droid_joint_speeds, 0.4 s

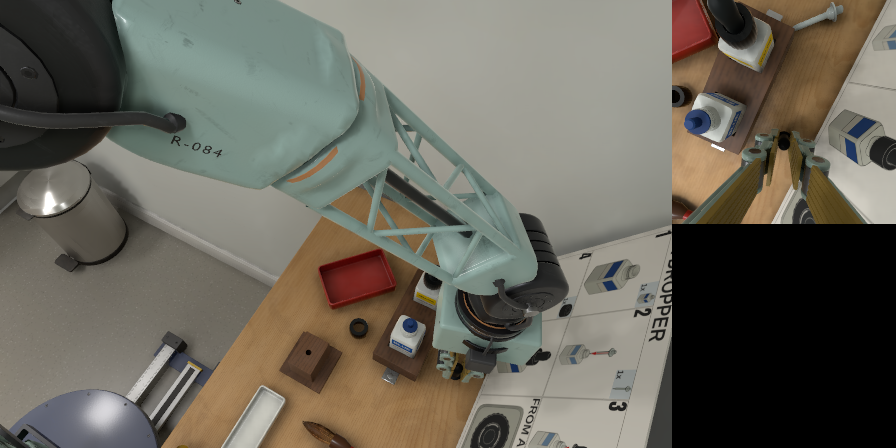R joints -37 63 79 0 39 110, 767 554 891, -1 0 -100, 96 29 -1, 16. Torso joints 285. Camera 749 260 1689, -31 46 -83, 87 49 -4

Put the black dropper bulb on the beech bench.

[0.00, 0.03, -0.01, 0.00, -0.01, 0.00, 0.95, 0.000]
